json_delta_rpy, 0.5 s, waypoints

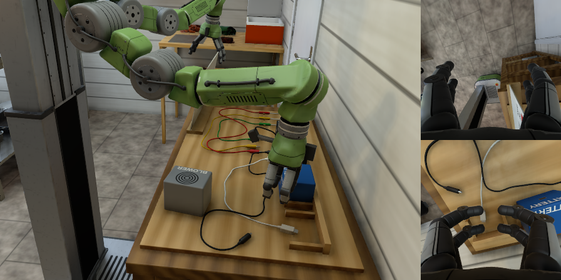R 594 -320 85, -5 -1 -100, 29 96 -2, 22, tips 19 -19 130, 18 19 131, -18 19 131, -18 -19 130. L 298 612 168, -14 13 -98, 95 -25 -17, 126, tips 18 74 147, 18 -74 147, -18 -74 147, -18 74 147. Base. Camera 515 -992 535, -10 89 -44, 99 13 3

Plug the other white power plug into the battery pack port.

{"right": {"position": {"x": 2.0, "y": -26.5, "z": -33.4}, "rotation": {"roll": 0.9, "pitch": -1.0, "yaw": -0.5}, "thumb": {"thumb_x": -0.1, "thumb_y": 0.1, "thumb_z": 0.5}, "index": {"index_x": 0.0, "index_y": 0.4, "index_z": -0.1}, "middle": {"middle_x": 0.0, "middle_y": -0.1, "middle_z": 0.1}, "ring": {"ring_x": 0.0, "ring_y": -0.3, "ring_z": 0.4}}}
